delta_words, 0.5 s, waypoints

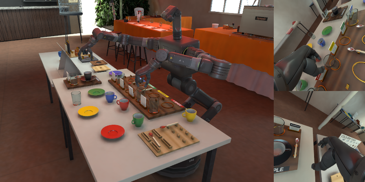R -401 469 1690, 0 100 0, -100 0 2, 72, tips 15 3 124, 24 90 125, 6 90 125, -10 40 66, -21 39 59. L 35 486 1184, -4 100 0, 99 4 -13, 15, tips 15 -25 124, 15 -68 125, 6 -43 74, -10 -40 66, -21 -39 59. Base. Camera 622, 1 40 91, 100 -1 0

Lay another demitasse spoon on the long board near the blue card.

R right 0 close 1t500500500i500500500m500499500r500501500l501500500 L right 97 down 8 near 160 tipnear 1 cw 35 tipright 1 close 1t500500500i500500500m500500500r500500500l500500500 B500500500
